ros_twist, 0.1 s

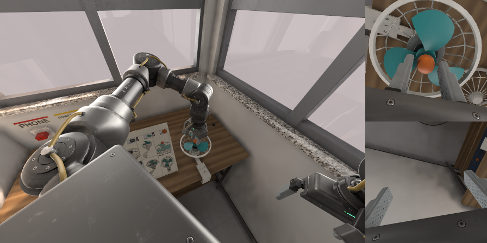R 355 -152 336, 0 0 -100, 0 100 0, 110. L 478 259 160, 0 0 -100, 36 93 0, 38. Base. Head 40 45. Camera 113 52 711, 55 45 -70, 64 -77 0

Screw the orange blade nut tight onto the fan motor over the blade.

right_twist: {linear: {x: 0.000, y: 0.000, z: 0.000}, angular: {x: 0.00, y: 0.00, z: 0.00}}
right_gripper: {position: 0.110}
left_twist: {linear: {x: -0.005, y: -0.003, z: -0.002}, angular: {x: 0.00, y: 0.00, z: -0.02}}
left_gripper: {position: 0.000}
cmd_vel: {linear: {x: 0.000, y: 0.000}, angular: {z: 0.00}}
head: {pan: 0.00, tilt: 0.00}
